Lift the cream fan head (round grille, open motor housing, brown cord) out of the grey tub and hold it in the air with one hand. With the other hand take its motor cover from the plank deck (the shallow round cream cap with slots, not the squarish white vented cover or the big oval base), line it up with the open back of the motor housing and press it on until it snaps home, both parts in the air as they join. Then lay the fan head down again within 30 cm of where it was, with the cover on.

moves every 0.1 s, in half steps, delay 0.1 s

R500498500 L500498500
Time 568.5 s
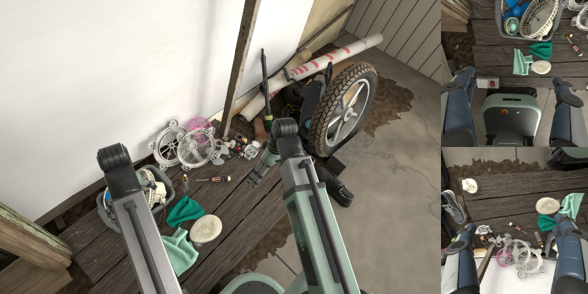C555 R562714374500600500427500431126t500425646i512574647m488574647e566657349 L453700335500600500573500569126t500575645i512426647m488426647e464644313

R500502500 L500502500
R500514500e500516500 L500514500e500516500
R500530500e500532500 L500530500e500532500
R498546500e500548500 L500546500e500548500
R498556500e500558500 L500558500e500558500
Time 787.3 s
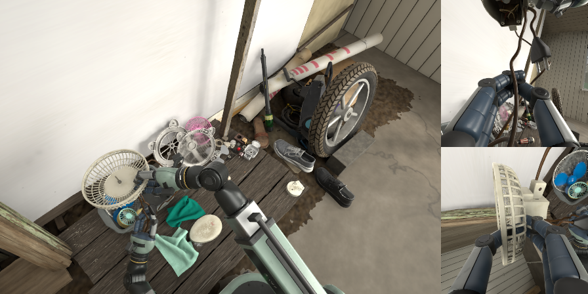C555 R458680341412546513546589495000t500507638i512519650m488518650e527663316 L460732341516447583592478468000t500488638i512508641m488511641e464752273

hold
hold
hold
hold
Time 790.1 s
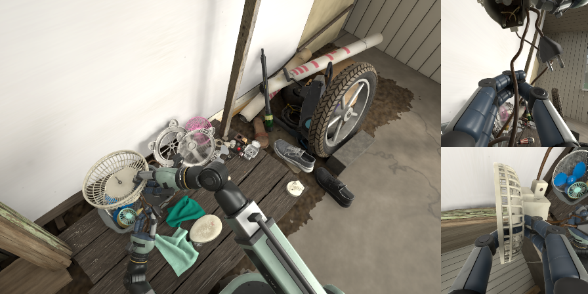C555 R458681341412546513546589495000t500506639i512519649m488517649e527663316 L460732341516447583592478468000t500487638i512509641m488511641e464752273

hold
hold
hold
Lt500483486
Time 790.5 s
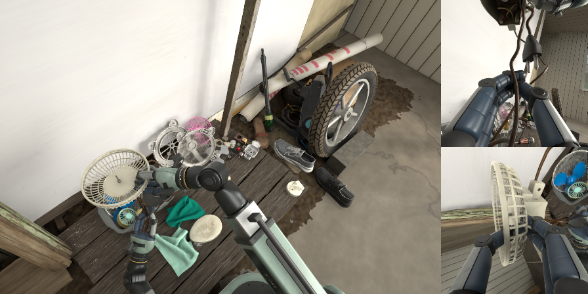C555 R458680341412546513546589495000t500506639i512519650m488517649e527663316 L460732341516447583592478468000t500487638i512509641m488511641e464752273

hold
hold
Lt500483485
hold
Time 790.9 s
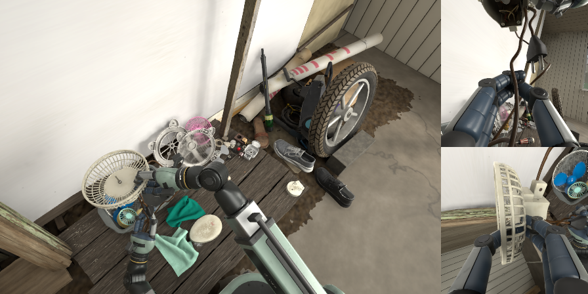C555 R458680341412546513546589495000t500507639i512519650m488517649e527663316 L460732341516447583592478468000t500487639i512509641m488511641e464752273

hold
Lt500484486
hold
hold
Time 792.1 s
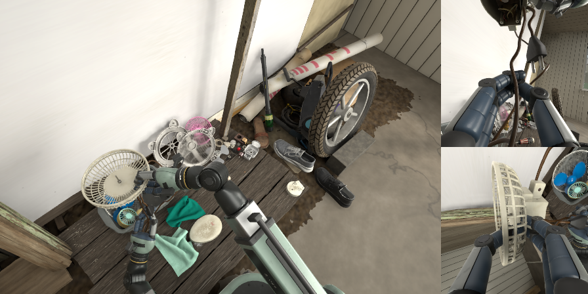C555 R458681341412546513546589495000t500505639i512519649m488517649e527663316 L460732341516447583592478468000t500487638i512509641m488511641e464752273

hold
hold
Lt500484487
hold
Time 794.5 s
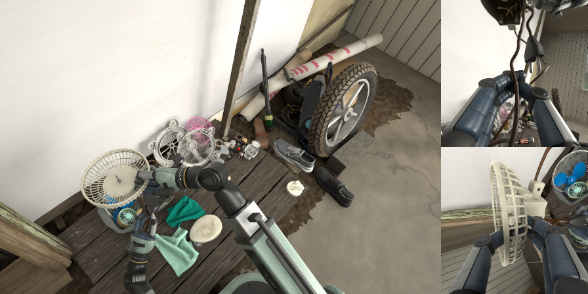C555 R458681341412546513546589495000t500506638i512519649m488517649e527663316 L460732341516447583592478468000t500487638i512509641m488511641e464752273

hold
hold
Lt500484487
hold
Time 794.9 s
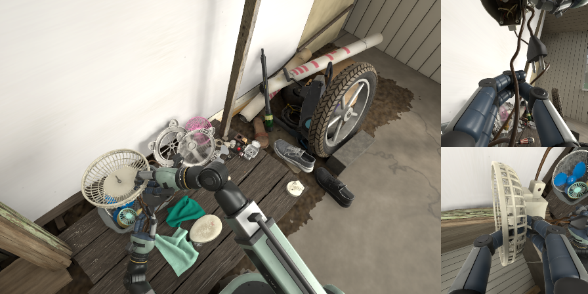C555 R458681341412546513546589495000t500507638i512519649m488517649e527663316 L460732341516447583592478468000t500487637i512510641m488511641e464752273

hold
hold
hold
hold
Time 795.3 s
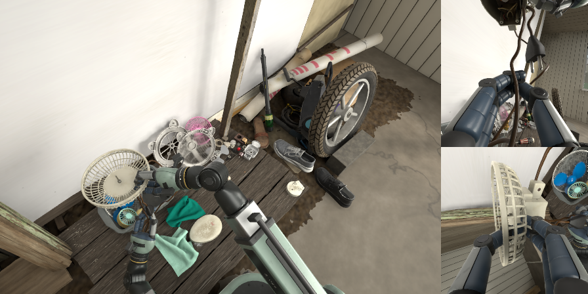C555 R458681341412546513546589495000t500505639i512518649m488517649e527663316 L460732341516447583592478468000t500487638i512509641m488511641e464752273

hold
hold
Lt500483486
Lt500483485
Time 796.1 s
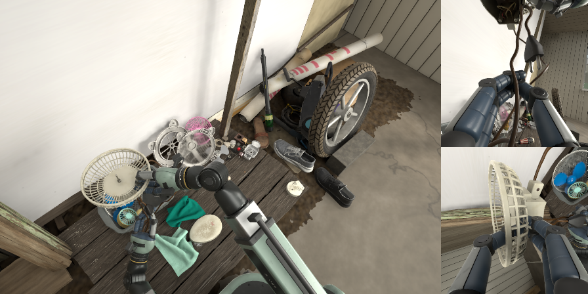C555 R458681341412546513546589495000t500506638i512518649m488517649e527663316 L460732341516447583592478468000t500487638i512509641m488511641e464752273

hold
Ri500466483m500468483
hold
Ri500465482m500466482 Lt500484486
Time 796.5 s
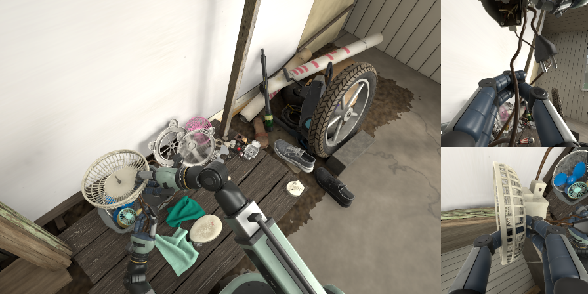C555 R458681341412546513546589495000t500507638i512519649m488517649e527663316 L460732341516447583592478468000t500487638i512509641m488511641e464752273

Li500515490
hold
hold
hold
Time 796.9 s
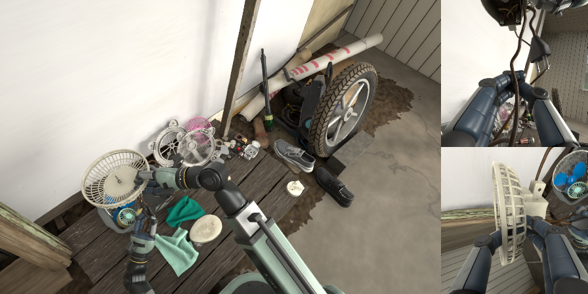C555 R458680341412546513546589495000t500505639i512518649m488517649e527663316 L460732341516447583592478468000t500487638i512509641m488511641e464752273

Rt500522483i500466483m500468483
hold
Lt500484487
Ri500464482m500466483
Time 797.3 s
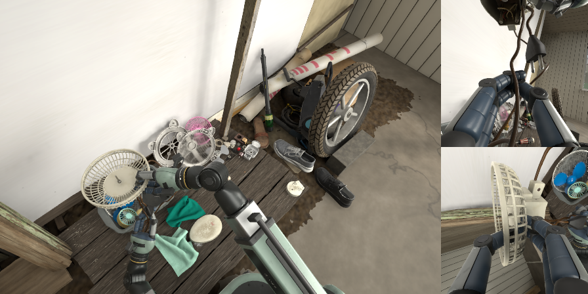C555 R458681341412546513546589495000t500507638i512519649m488517649e527663316 L460732341516447583592478468000t500487637i512510641m488511640e464752273

hold
hold
hold
Ri500466483m500468484
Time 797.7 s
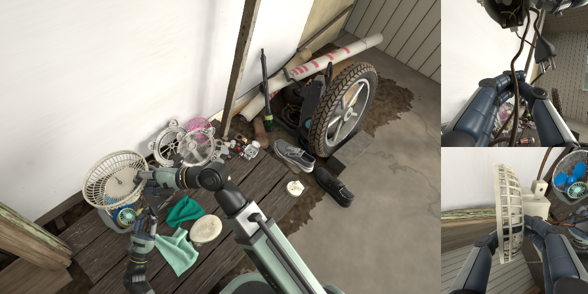C555 R458681341412546513546589495000t500504639i512518649m488516649e527663316 L460732341516447583592478468000t500487638i512510641m488511640e464752273

Lt500484486
Rt500521482i500465482m500466482
hold
Rt500519484
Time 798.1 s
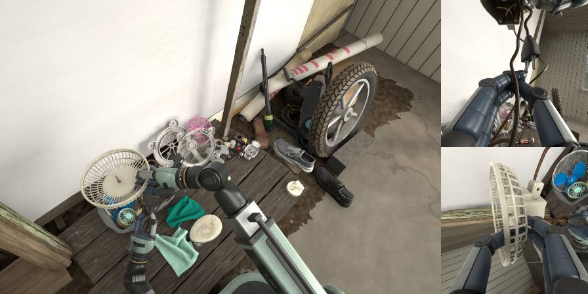C555 R458680341412546513546589495000t500507638i512519650m488517649e527663316 L460732341516447583592478468000t500487638i512510641m488511640e464752273

hold
Lt500486489i500512492m500511492
Rt500523482i500466483m500468483 Lt500501499i500498499m500497499
Lt500521506i500479505m500480505
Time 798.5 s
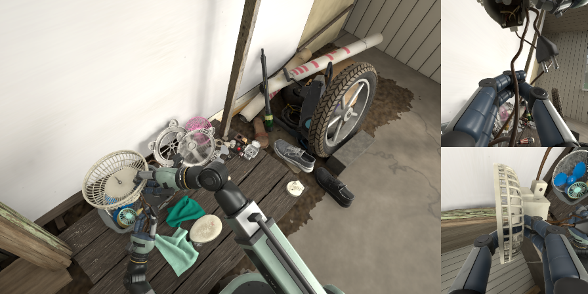C555 R458681341412546513546589495000t500506639i512518649m488517649e527663316 L460732341516447583592478468000t500487638i512509641m488511641e464752273

Lt500530508i500473506m500475506
Lt500530510i500476506
Lt500527510i500477506m500475507
Lt500524508m500478506
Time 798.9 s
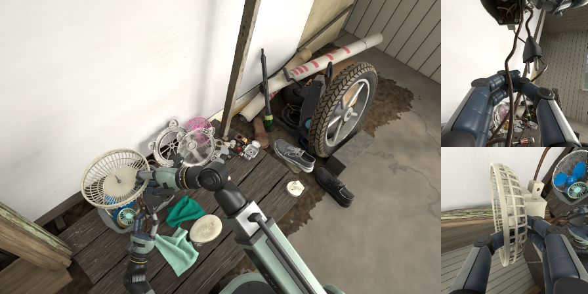C555 R458681341412546513546589495000t500506639i512518649m488517649e527663316 L460732341516447583592478468000t500495637i512501641m488503640e464752273

Lt500526509
Lt500524507
Lt500523508
Lt500520507
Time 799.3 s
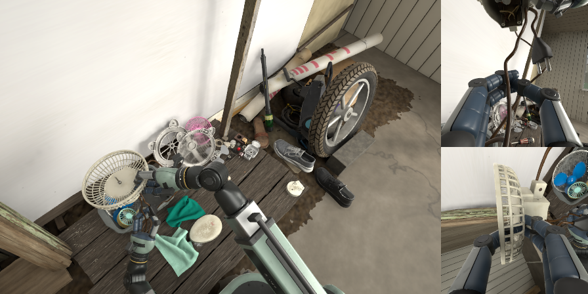C555 R458681341412546513546589495000t500506639i512518649m488517649e527663316 L460732341516447583592478468001t500508642i512488645m488492643e464752273

hold
hold
hold
hold
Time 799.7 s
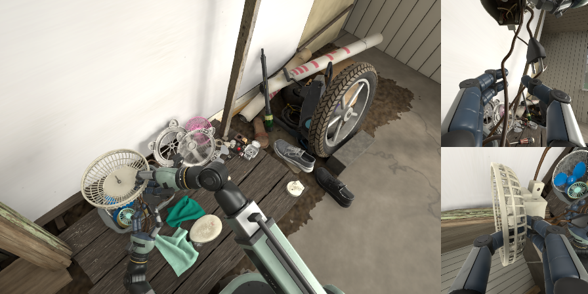C555 R458681341412546513546589495000t500507638i512519649m488517649e527663316 L460732341516447583592478468021t500520645i512481646m488482646e464752273

hold
L500496500498502500500
L499496498492504500500
L497494495483508502500
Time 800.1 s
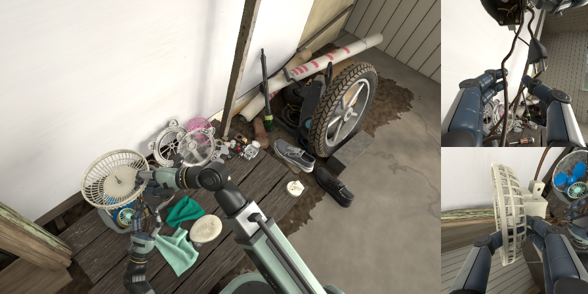C555 R458681341412546513546589495000t500506638i512519649m488517649e527663316 L460732341517447583592478468022t500520645i512481646m488481646e463751273

L496492493475512502500
L494490492469514503500
L494492490467514503500
L494490490465514502500
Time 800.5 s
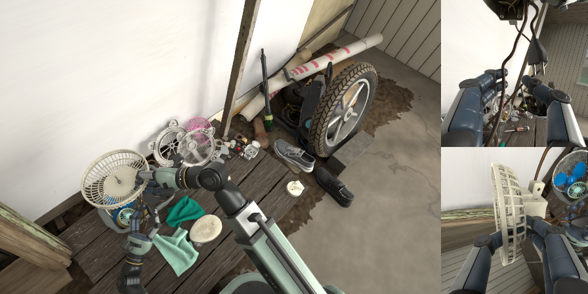C555 R458681341412546513546589495000t500506639i512519649m488517649e527663316 L460731340523461589590474465022t500520645i512481646m488481646e460743268

L496492491465514502500
L494490492465516502500
L494492492465516502500
L494492492469514503500
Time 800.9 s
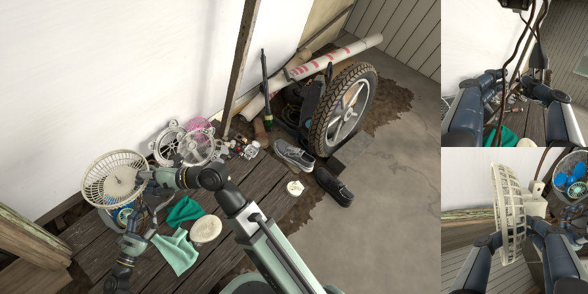C555 R458681341412546513546589495000t500506639i512519649m488517649e527663316 L459730339532482593587467463022t500520645i512481646m488481646e455732265

L496492493475510502500
L497494495481508502500
hold
hold
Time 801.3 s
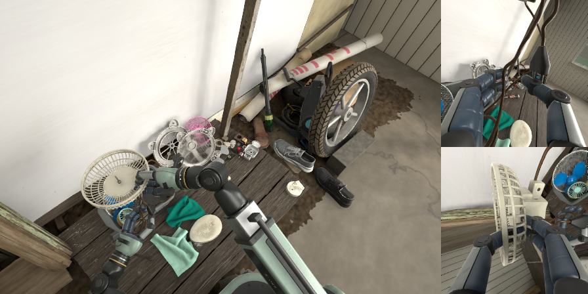C555 R458681341412546513546589495000t500506639i512519649m488517649e527663316 L458730338538496592585462463022t500520645i512481646m488481646e452725265

hold
L493500503t500496500i500504500m500504500
L487502503i500505500
L483506504t500495500i500505500m500505500
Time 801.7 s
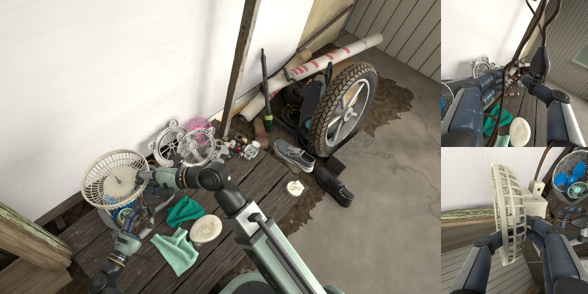C555 R458681341412546513546589495000t500506639i512519649m488517649e527663316 L457730338539497592585462463018t500518645i512483647m488483646e451726265

L483506504t500495500i500505500m500505500
Lt500496500i500505500m500505500
Lt500495500i500505500m500505500
Lt500495500i500505500m500505500
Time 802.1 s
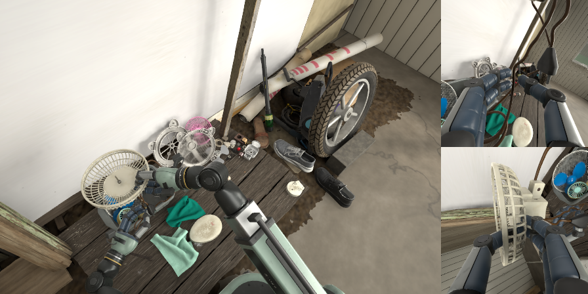C555 R458681341412546513546589495000t500506639i512519649m488517649e527663316 L455731338539497592585462463007t500513645i512489647m488489647e449727266

L500498500t500495500i500505500m500505500
Lt500495500i500505500m500505500
Lt500497499i500503499m500503499
Lt500486493i500512495m500511495
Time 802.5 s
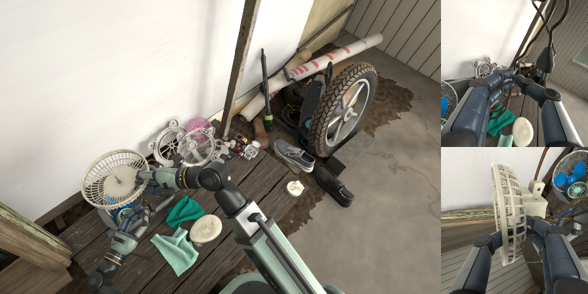C555 R458681341412546513546589495000t500506639i512519649m488517649e527663316 L455731338539497592585462463000t500507645i512494647m488494647e449727266

Lt500475484i500521489m500520489
Lt500469477i500526484m500526484
Lt500472479m500524485
Lt500475481
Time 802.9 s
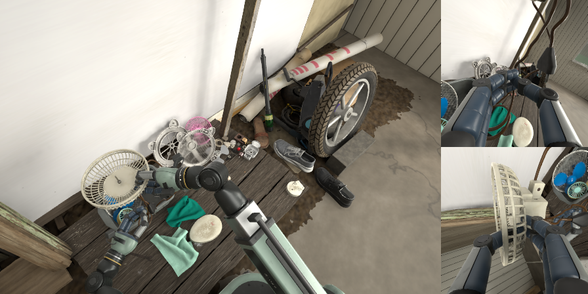C555 R458681341412546513546589495000t500506639i512519649m488517649e527663316 L455731338539497592585462463000t500497640i512502643m488502643e449727266

Lt500478484i500518489m500518489
Lt500484489i500513493m500513493
Rt500521481i500465482m500467484 Lt500489492i500508496m500508496
Lt500513506i500490506m500490506
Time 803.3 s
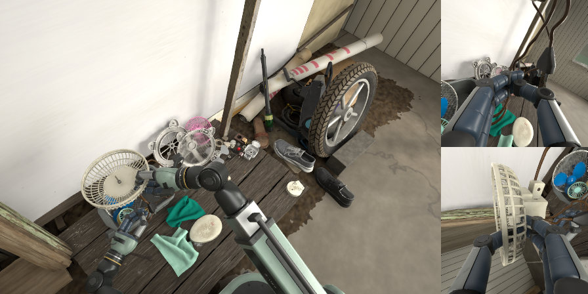C555 R458681341412546513546589495000t500506639i512519649m488517649e527663316 L455731339539497592585462463000t500492639i512506642m488505642e449727266

hold
Lt500512506i500491505m500491505
Lt500511505
Lt500512505i500492503
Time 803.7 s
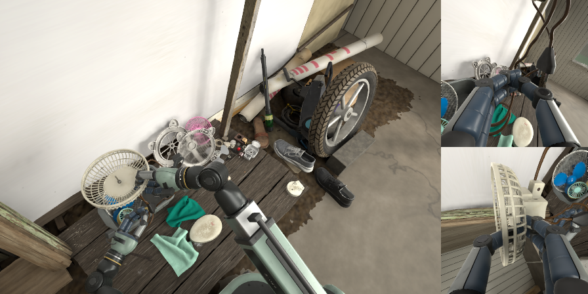C555 R458681341412546513546589495000t500506638i512519649m488517649e527663316 L455731339539497592585462463000t500495640i512503644m488503644e449727266

Li500491503m500491503
hold
Lt500512505
Li500490504m500490504
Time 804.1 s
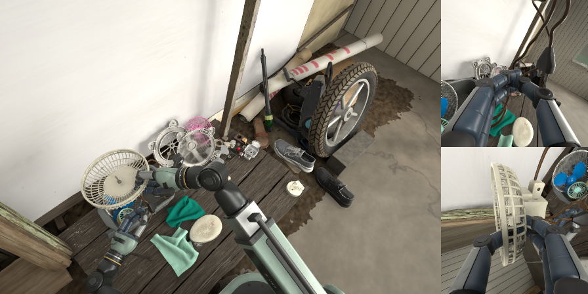C555 R458681341412546513546589495000t500506638i512519649m488517649e527663316 L455731339539497592585462463000t500496639i512503644m488503644e449727266

Lt500513505
Li500489504m500489504
hold
Lt500513505m500488505
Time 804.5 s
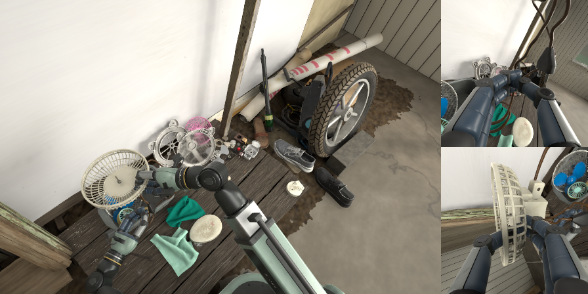C555 R458681341412546513546589495000t500506638i512519649m488517649e527663316 L455731338539497592585462463000t500496639i512504644m488504643e449727266

Lt500514505i500488505
hold
Lt500514505
hold
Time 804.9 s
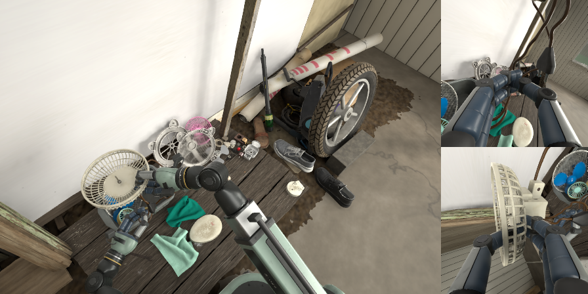C555 R458681341412546513546589495000t500506638i512519649m488517649e527663316 L455731339539497592585462463000t500497639i512505643m488505643e449727266

Lt500514505
hold
Lt500514505
Lt500513504i500487506m500487506
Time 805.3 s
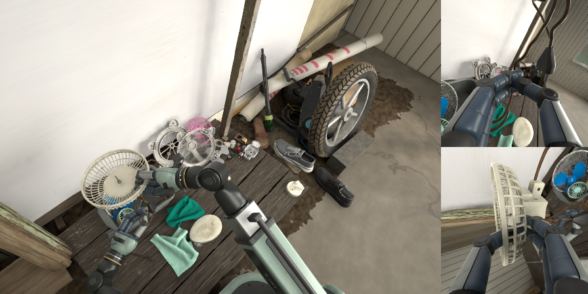C555 R458681341412546513546589495000t500506638i512519649m488517649e527663316 L455731338539497592585462463000t500498638i512507642m488507642e449727266

Lt500512504i500487506m500487506
L499498496t500516505i500482507m500482507
L496498491t500524505i500473507m500473507
L496498491t500531505i500470507m500469507
Lt500532506i500471508m500470508
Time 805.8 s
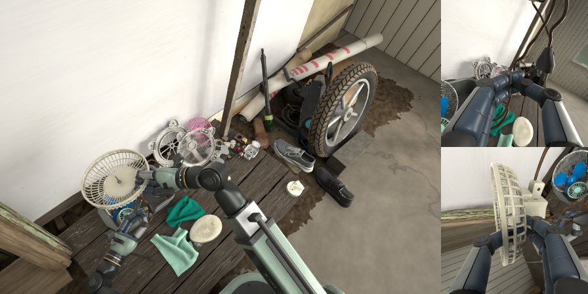C555 R458681341412546513546589495000t500506638i512519649m488517649e527663316 L454731337539497592585462463000t500501635i512507639m488507639e448727265

Li500470509
Lt500518504i500476505m500477505
Lt500503502m500490501
Lt500498501i500495500m500496499
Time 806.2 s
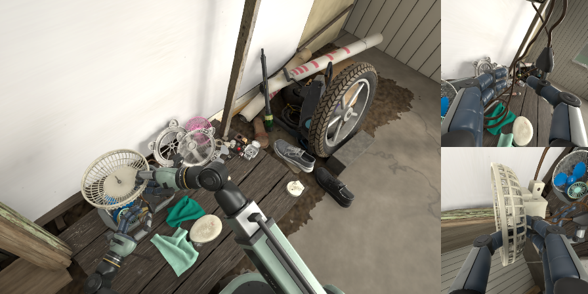C555 R458681341412546513546589495000t500506638i512519649m488517649e527663316 L454731337539497592585462463037t500530643i512476648m488476648e448727265

Lt500498501i500499499
Lt500498500i500501499m500501499
Lt500498501
Lt500498501i500501500m500501500
Lt500498501
hold
